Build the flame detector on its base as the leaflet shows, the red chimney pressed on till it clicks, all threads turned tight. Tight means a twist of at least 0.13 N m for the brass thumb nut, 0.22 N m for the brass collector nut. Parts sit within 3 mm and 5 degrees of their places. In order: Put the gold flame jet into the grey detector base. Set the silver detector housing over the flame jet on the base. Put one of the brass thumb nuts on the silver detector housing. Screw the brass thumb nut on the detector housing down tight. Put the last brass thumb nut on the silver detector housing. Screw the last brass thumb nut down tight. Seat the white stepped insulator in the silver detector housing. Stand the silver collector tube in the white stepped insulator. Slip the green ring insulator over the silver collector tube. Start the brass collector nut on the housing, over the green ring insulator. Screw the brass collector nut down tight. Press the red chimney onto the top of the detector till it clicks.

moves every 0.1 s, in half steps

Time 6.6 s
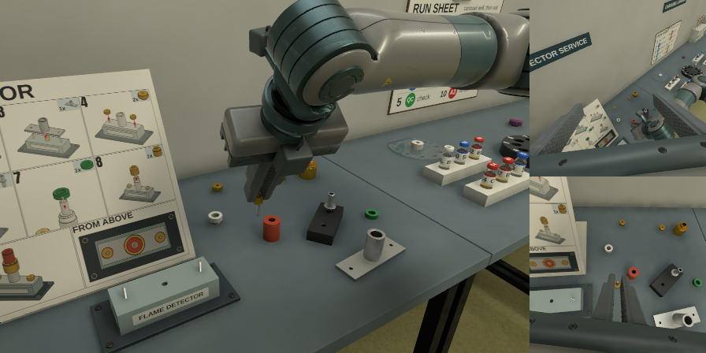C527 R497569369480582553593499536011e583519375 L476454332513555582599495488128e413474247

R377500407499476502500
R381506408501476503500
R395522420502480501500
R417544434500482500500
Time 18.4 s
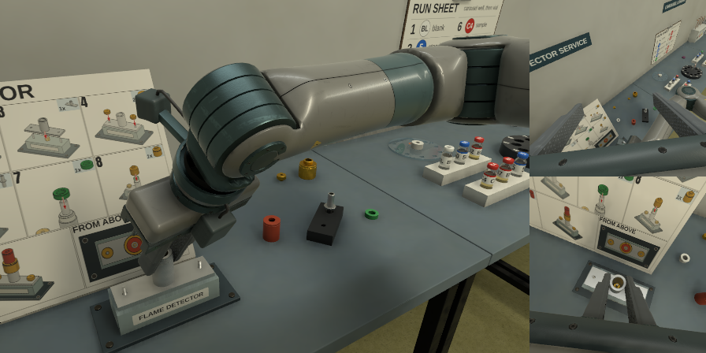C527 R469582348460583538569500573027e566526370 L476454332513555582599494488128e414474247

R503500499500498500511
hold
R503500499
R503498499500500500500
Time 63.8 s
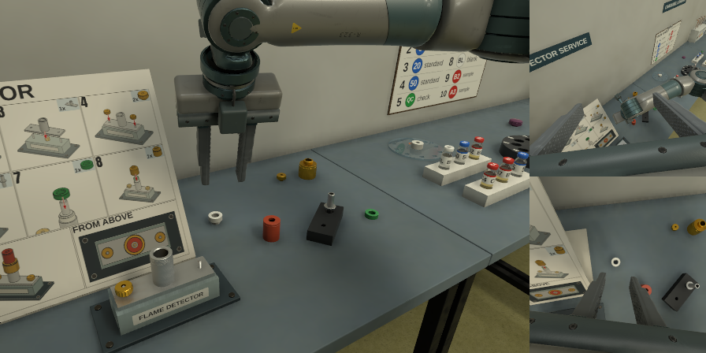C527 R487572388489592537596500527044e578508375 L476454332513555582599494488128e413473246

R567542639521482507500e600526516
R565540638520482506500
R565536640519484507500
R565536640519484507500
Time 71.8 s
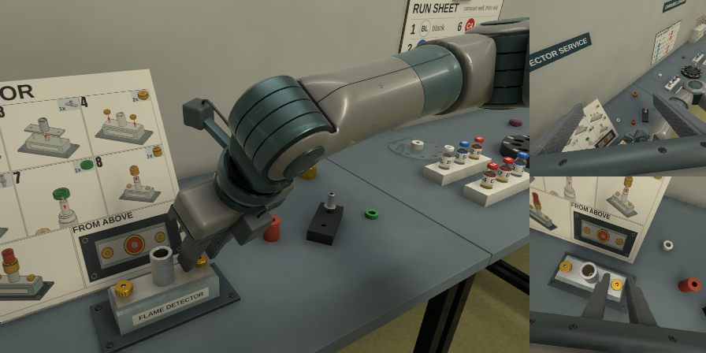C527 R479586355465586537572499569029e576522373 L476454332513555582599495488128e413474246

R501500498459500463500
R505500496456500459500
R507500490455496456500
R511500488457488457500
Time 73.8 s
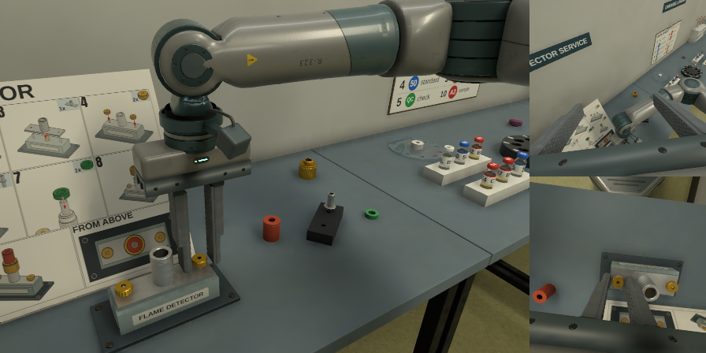C527 R481587354500600500419500441029e564513370 L476454332513555582599494488128e413473246

R501498498500362500500
R501498498500370500500
R503498499500392500500
R503498499502422501500
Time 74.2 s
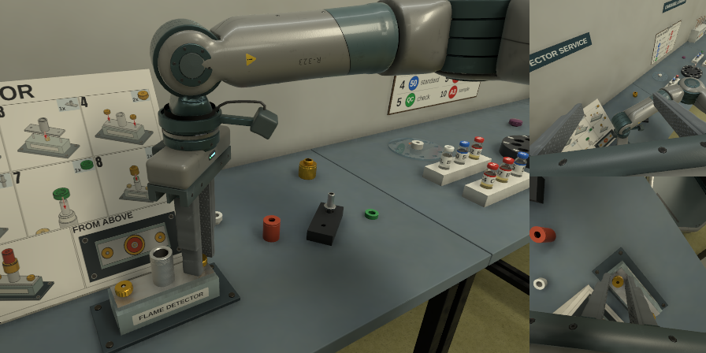C527 R481587354500600500478500402029e564512370 L476454332513555582599494488128e413473246

R503498499502454501500
R501498498500480500471
R501498498500494500500
hold
hold
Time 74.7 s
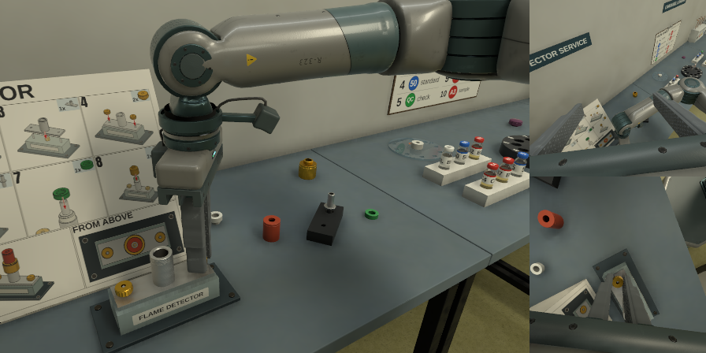C527 R481587353500600500492500400019e564512370 L476454332513555582599494488128e413473246

R503498499500508500500
R503498499500546500500
R503498499500592500500
R503498499500626500500e498502499
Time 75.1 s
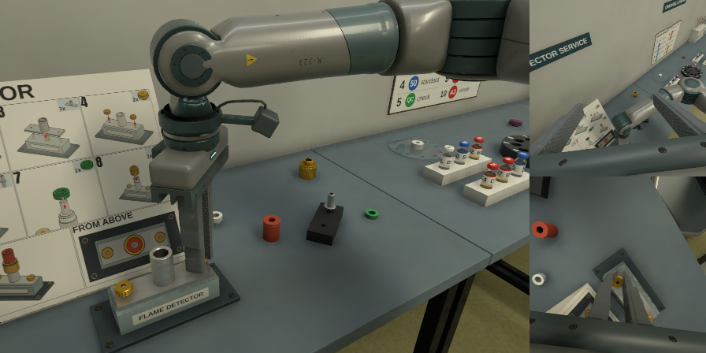C527 R481587353500600500470500405019e564513370 L476454332513555582599494488128e413473246

R503498499500638500500
R503498499500642500500
R503498499500642500500
R503498499500642500500
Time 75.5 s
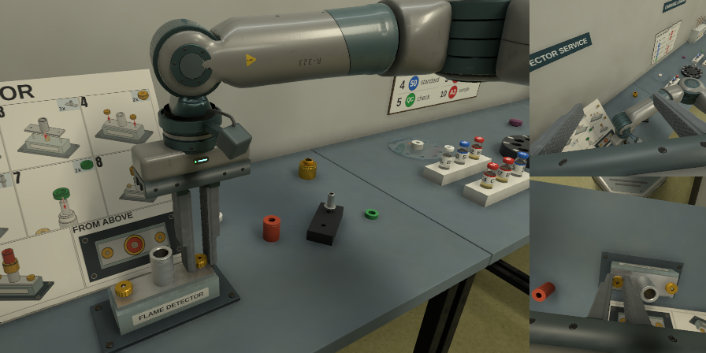C527 R481587353500600500410500457019e564513370 L476454332513555582599494488128e413473246

R503498499500642500500
R503498499500642500500
R503498499500642500500
R503498499500642500500
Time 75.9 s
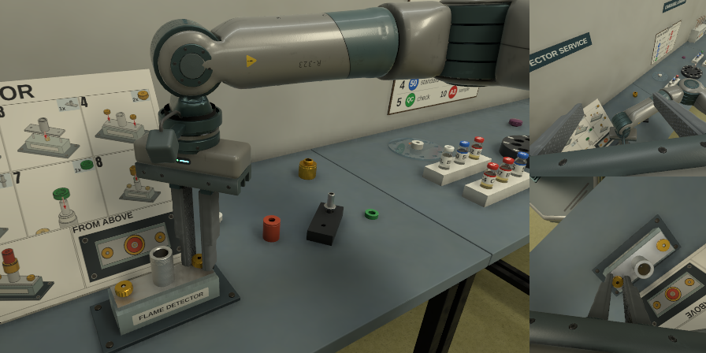C527 R481587353500600500408500539019e564514370 L476454332513555582599494488128e413473246

R503498499500642500500
R503498499500642500500e498504499
R503498499500642500500
R503498499500642500500
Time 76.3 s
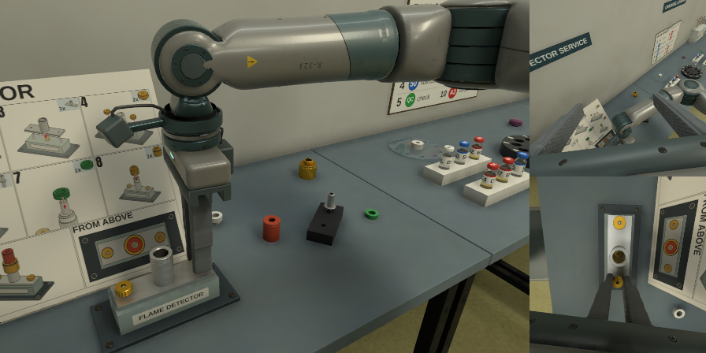C527 R480587353500600500467500595019e564515370 L476454332513555582599494488128e413474246

R503498499500642500500
R503498499500642500500
R503498499500642500500
R503498499500642500500
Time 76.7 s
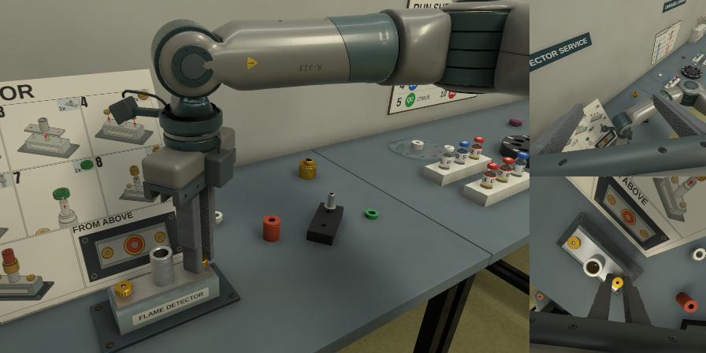C527 R480587354500600500549500587019e564517370 L476454332513555582599494488128e413473246

R503498499500642500500
R503498499500642500500
R503498499500642500500e496504498
R503498499500642500500
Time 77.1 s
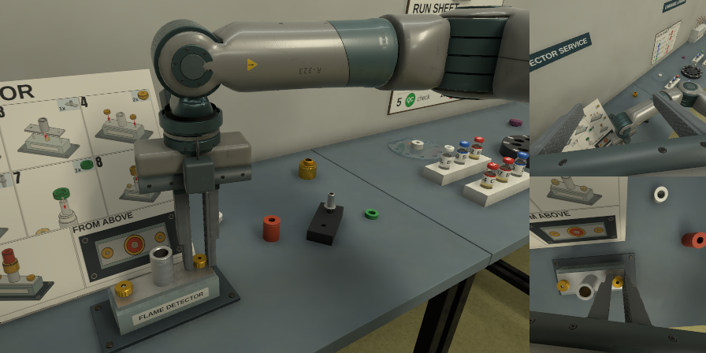C527 R481587354500600500598500522019e564518370 L476454332513555582599494488128e413473246

R503498499500642500500
R503498499500642500500
R503498499500636500500
R503498499500596500500
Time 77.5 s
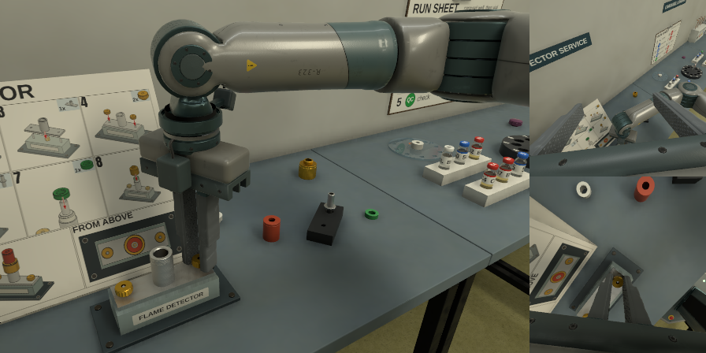C527 R481587354500600500587500451019e564519370 L476454332513555582599494488128e413473246

R501498498500552500500
hold
hold
hold
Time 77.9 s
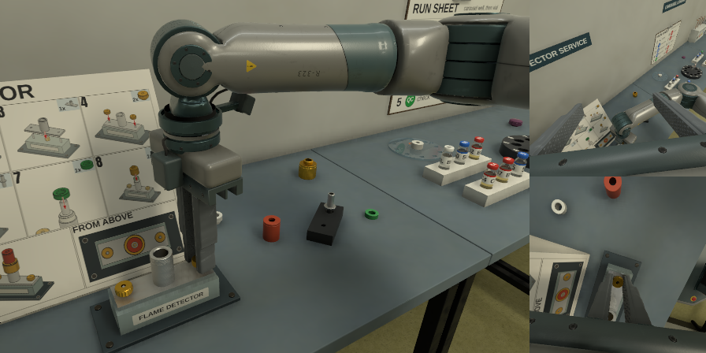C527 R481587354500600500567500425019e564520370 L476454332513555582599494488128e413473246

R503498499500498500510
R503498499500498500509
R503498499500492500500
R501498498500454500500
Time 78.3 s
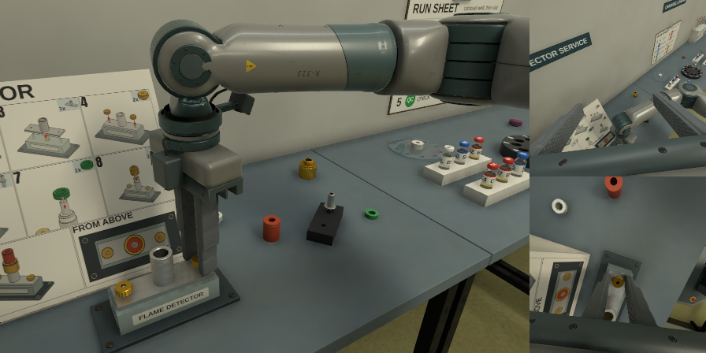C527 R481587354500600500568500426028e564520370 L476454332513555582599494488128e413474246

R501498498500408500500
R501498498500374500500
R504498497499362502500
R504498497499358502500
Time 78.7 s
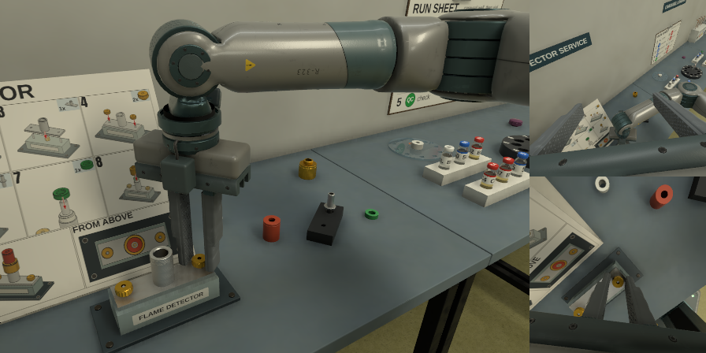C527 R481587354500600500598500480028e564519370 L476454332513555582599494488128e413473246

R503498499499358502500
R503498499500358500500
R502498501500358500500
R501498498500356500500
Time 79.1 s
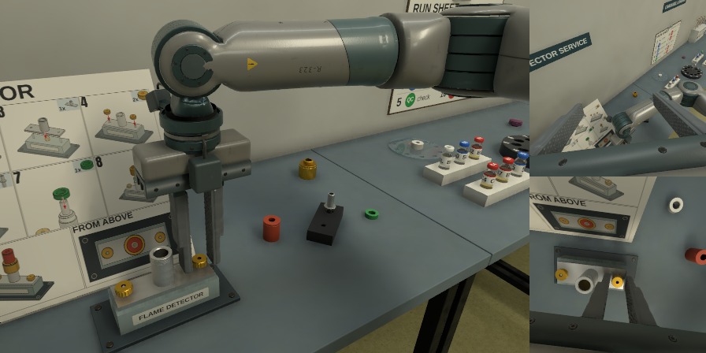C527 R481587354500600500580500559028e564517370 L476454332513555582599494488128e413473246

R501498498500356500500
R501498498500356500500
R503498499499358502500
R503498499499358502500
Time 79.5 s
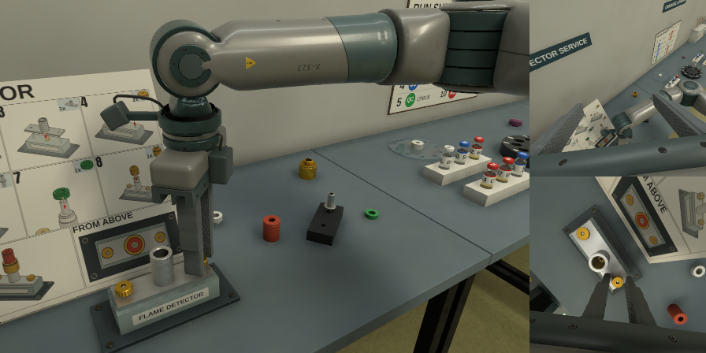C527 R481587354500600500508500600028e564516370 L476454332513555582599494488128e413473246

R503498499500358500500
R503498499500358500500
R501498498500358500500
R501498498500358500500e494488499
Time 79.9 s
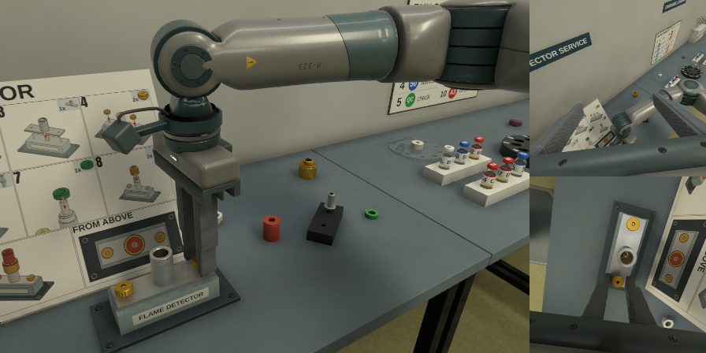C527 R481587354500600500431500573028e564515370 L476454332513555582599494488128e413473246

R503498499500356500500
R503498499500356500500
R503498499500358500500
R501498498500358500500
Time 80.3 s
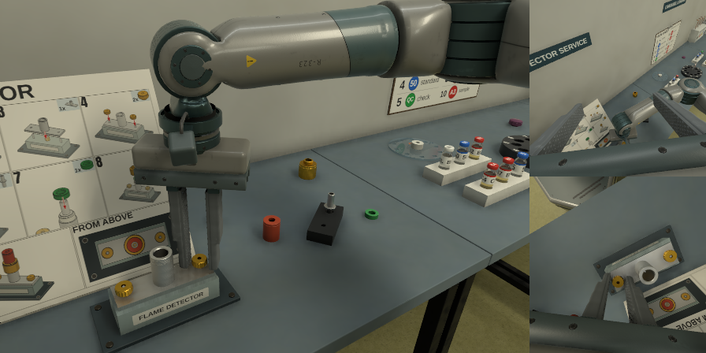C527 R481587354500600500400500496028e564513370 L476454332513555582599494488128e413474246

R501498498500358500500
R501498498500356500500
R503498499500358500500
R503498499500358500500
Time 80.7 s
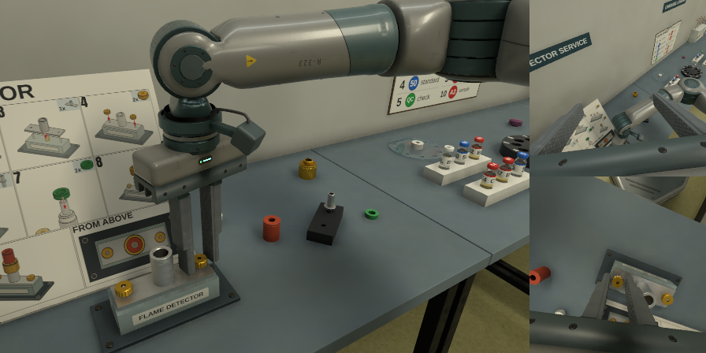C527 R481587353500600500429500430028e564513370 L476454332513555582599494488128e413474246

R503498499500366500500
R503498499500404500500
R503498499500448500472
hold
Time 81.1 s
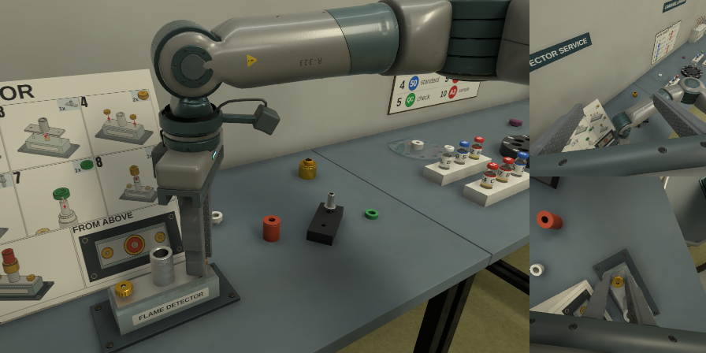C527 R481587354500600500493500400026e564512370 L476454332513555582599494488128e413474246

hold
hold
R501498498500508500500
R501498498500546500500
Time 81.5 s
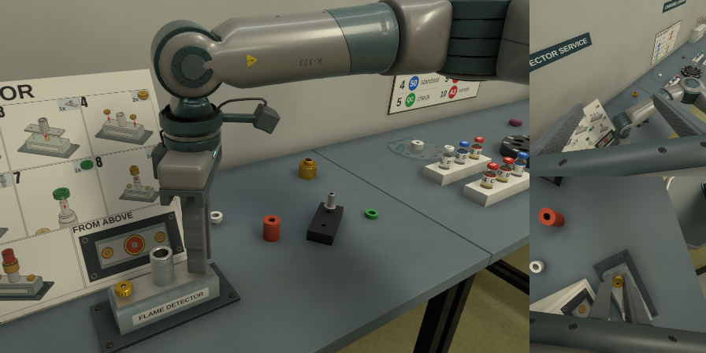C527 R481587353500600500494500400019e564512370 L476454332513555582599494488128e413474246

R501498498500592500500
R501498498500624500500e496500498
R503498499500636500500
R503498499500638500500
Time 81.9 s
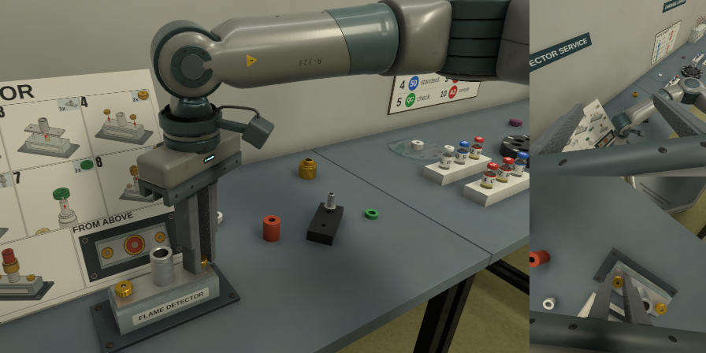C527 R481587353500600500438500422019e564512370 L476454332513555582599494488128e413473246

R503498499500640500500
R502498501500640500500
R502498501500640500500
R503498499500640500500
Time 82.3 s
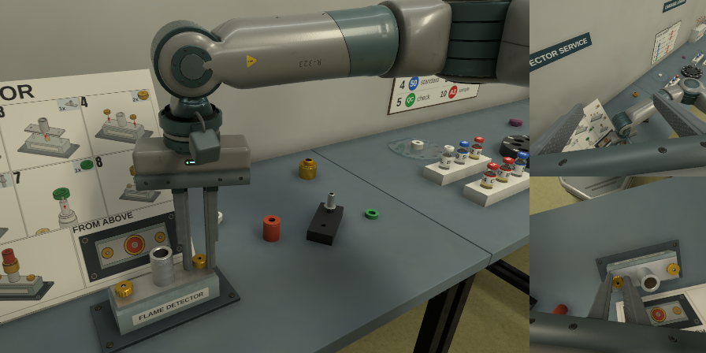C527 R481587353500600500400500493019e564513370 L476454331513555582599494488128e413473246

R503498499500640500500
R503498499500640500500
R503498499501640498500
R503498499501642498500
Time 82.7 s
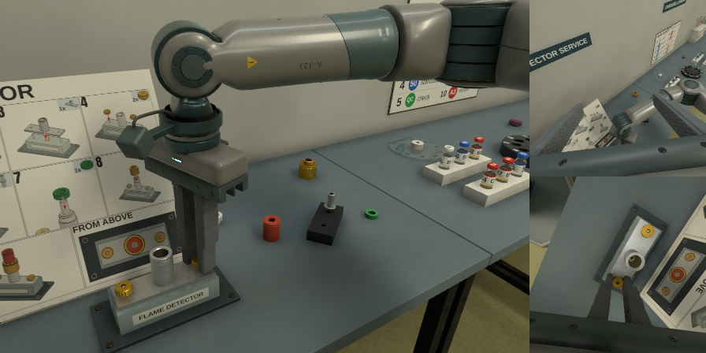C527 R480587353500600500427500569019e564515370 L476454332513555582599494488128e413473246

R503498499500642500500
R503498499500640500500e498504499
R503498499500640500500
R503498499500640500500
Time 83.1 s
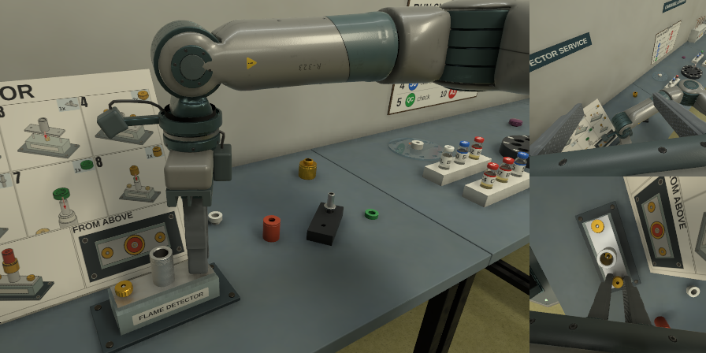C527 R480587353500600500502500600019e564516370 L476454332513555582599494488128e413474246

R503498499500640500500
R503498499500640500500
R503498499500640500500
R504498497500640500500
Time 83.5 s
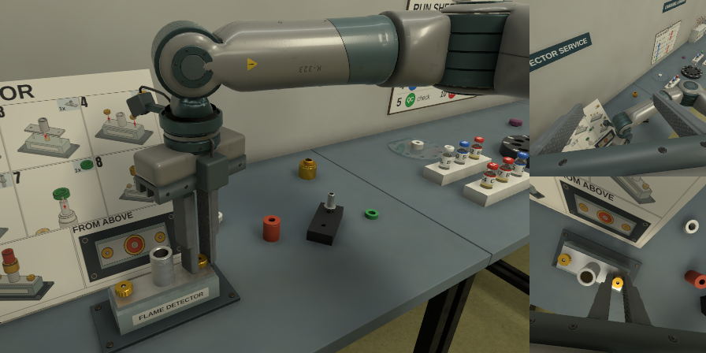C527 R480587354500600500575500566019e564517370 L476454332513555582599494488128e413473246

R504498497500640500500
R504496497500640500500
R504496497500640500500
R504496497500640500500
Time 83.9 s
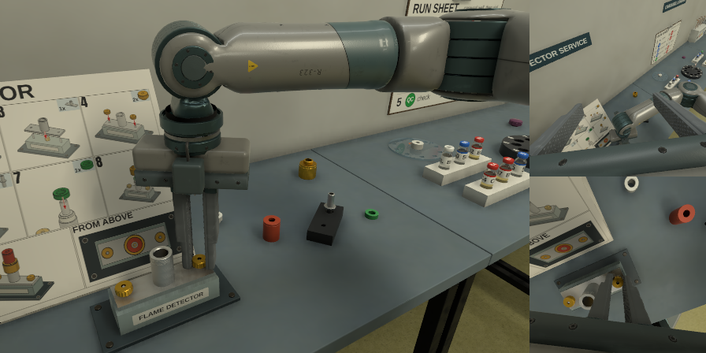C527 R481587354500600500599500489019e565519370 L476454332513555582599494488128e413474246

R503496499500640500500e495506497
R501496498500638500500
R501496498500608500500
R501496498500562500500
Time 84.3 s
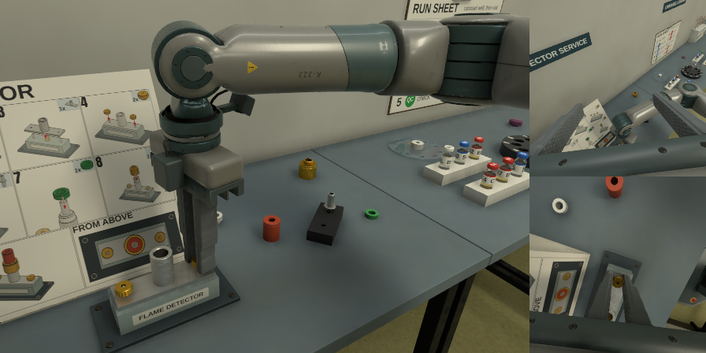C527 R481588354500600500562500422019e564520370 L476454332513555582599495488128e413473246

R501496498500524500500
hold
hold
R501496498500500500510
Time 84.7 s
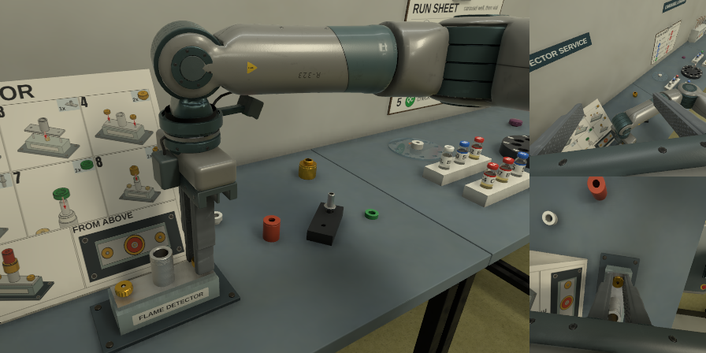C527 R481588354500600500554500416019e564521370 L476454332513555582599494488128e413473246

hold
hold
hold
R503500499500498500500
